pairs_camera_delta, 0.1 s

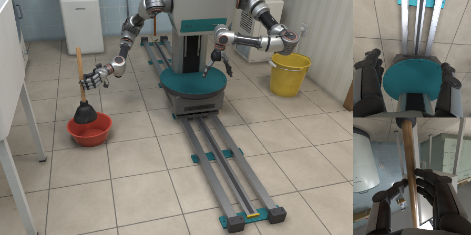R -503 -186 1709, -74 51 -43, 66 43 -62, 12, tips 0 -16 143, 23 13 145, 0 14 146, -23 14 146. L 225 -243 1768, -3 83 56, -97 12 -22, 126, tips 0 76 145, 23 -74 147, 0 -74 147, -23 -74 147. Base. Camera 1187, 3 -83 -56

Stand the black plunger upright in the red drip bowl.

R: position x=+1 y=+4 z=+2 rotation rx=+0.0 ry=+0.0 rz=+0.1 grip=-12 thumb thumb_x=+0 thumb_y=+21 thumb_z=-10 index index_x=+0 index_y=-11 index_z=-5 middle middle_x=+0 middle_y=-16 middle_z=-7 ring ring_x=+0 ring_y=-13 ring_z=-5 | L: position x=+0 y=+0 z=+0 | base forward=+0 left=+0 turn_left=+0.0
